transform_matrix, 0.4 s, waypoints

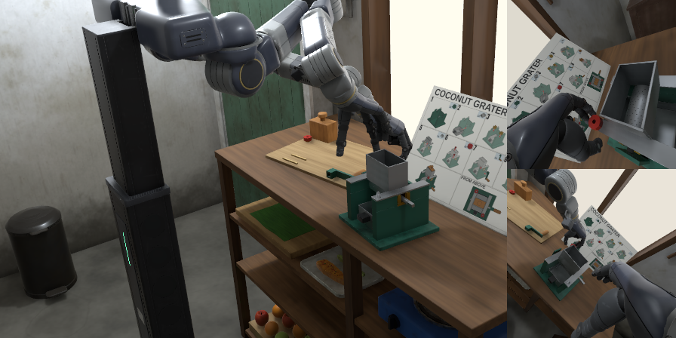R 306 -330 308, -1 0 -100, 98 21 -1, 96, tips 15 -12 123, 21 106 124, 4 106 125, -13 107 122, -28 104 102. L 525 -171 151, 0 -1 -100, -71 70 -1, 36, tips 14 -23 124, 23 -77 126, 6 -71 125, -10 -40 66, -22 -39 59. Base. Camera -473 -1397 870, 40 82 -42, 87 -47 -10
right matrix: -0.211 0.977 -0.008 0.306 0.977 0.211 0.002 -0.330 0.004 -0.007 -1.000 0.308; gripper: 0.096; thumb: 0.015 -0.012 0.123; index: 0.021 0.106 0.124; middle: 0.004 0.106 0.125; ring: -0.013 0.107 0.122; little: -0.028 0.104 0.102
left matrix: -0.703 -0.712 0.000 0.525 -0.712 0.703 -0.009 -0.171 0.006 -0.007 -1.000 0.151; gripper: 0.036; thumb: 0.014 -0.023 0.124; index: 0.023 -0.077 0.126; middle: 0.006 -0.071 0.125; ring: -0.010 -0.040 0.066; little: -0.022 -0.039 0.059
base: 0.000 0.000 0.000

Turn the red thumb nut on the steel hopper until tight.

right matrix: -0.210 0.978 -0.005 0.303 0.978 0.210 0.005 -0.334 0.006 -0.004 -1.000 0.308
left matrix: -0.709 -0.705 -0.002 0.544 -0.705 0.709 -0.003 -0.188 0.004 -0.001 -1.000 0.150; gripper: 0.032; thumb: 0.015 -0.023 0.124; index: 0.024 -0.070 0.125; ring: -0.010 -0.041 0.065; little: -0.021 -0.039 0.059
base: 0.000 0.000 -0.001
